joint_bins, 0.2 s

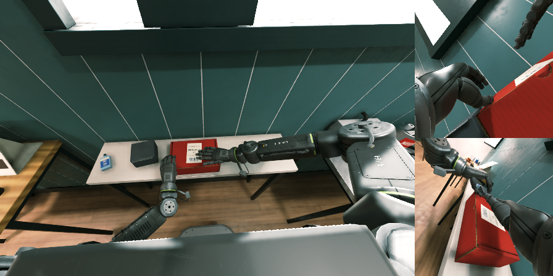R joints 74 44 -120 105 -18 1 80, 418 -51 894, 8 30 -95, 26 91 31, 25, tips 46 87 63, 22 121 81, 3 129 86, -15 121 82, -33 103 71. L joints -9 29 -45 102 81 53 -65, 438 132 906, 87 1 -50, -50 -1 -87, 24, tips 13 -21 104, 17 -58 105, 3 -57 105, -10 -58 102, -23 -60 92. Torso joints 831. Base. Head -4 53. Camera 127 -5 1493, 60 -4 -80, -6 -100 0

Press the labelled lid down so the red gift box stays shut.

112 111 138 105 128 131 124 78 128 128 128 128 128 128 128 128 128 128 128 128 128 128 128 129 127 127 125 127 128 130 77 128 128 128 128 128 128 128 128 128 128 128 128 128 128 128 128 128 128 128 128 128
